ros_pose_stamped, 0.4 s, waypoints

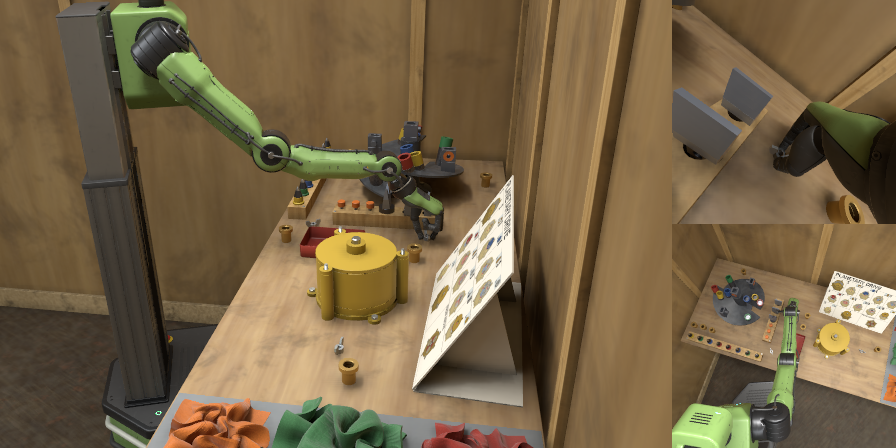R 687 -276 16, 0 0 -100, 96 -28 0, 5, tips 15 33 125, 15 62 126, 7 43 74, -10 40 66. Base. Camera 206 -1721 782, 15 89 -44, 98 -18 -2
pose: {position: {x: 0.6870, y: -0.2757, z: 0.0157}, orientation: {x: 0.799, y: 0.602, z: 0.002, w: 0.000}}
gripper: {position: 0.0048}
thumb: {thumb_x: 0.0149, thumb_y: 0.0328, thumb_z: 0.1247}
index: {index_x: 0.0153, index_y: 0.0620, index_z: 0.1263}
middle: {middle_x: 0.0066, middle_y: 0.0432, middle_z: 0.0744}
ring: {ring_x: -0.0098, ring_y: 0.0402, ring_z: 0.0661}
base: {forward: 0.0000, left: 0.0000, turn_left: 0.000}

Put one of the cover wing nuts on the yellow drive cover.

pose: {position: {x: 0.6866, y: -0.2769, z: 0.0279}, orientation: {x: 0.800, y: 0.600, z: 0.000, w: -0.001}}
gripper: {position: 0.0000}
thumb: {thumb_x: 0.0160, thumb_y: 0.0465, thumb_z: 0.1206}
index: {index_x: 0.0172, index_y: 0.0502, index_z: 0.1216}
middle: {middle_x: 0.0067, middle_y: 0.0433, middle_z: 0.0693}
ring: {ring_x: -0.0098, ring_y: 0.0402, ring_z: 0.0609}
